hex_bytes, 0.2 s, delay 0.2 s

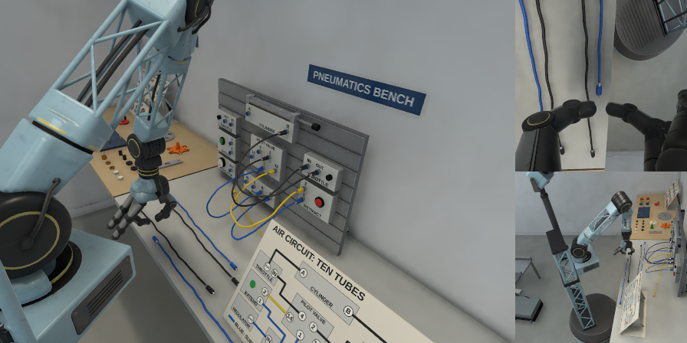R -310 680 850, -3 100 -2, -80 -4 -60, 14, tips 0 -20 158, 30 124 157, 0 18 160, -30 122 159. Base. Camera 769, 3 49 87, 100 -5 0

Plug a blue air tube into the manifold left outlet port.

8817F293C8058017ECE8C800800800800800800800800800800800800800800800
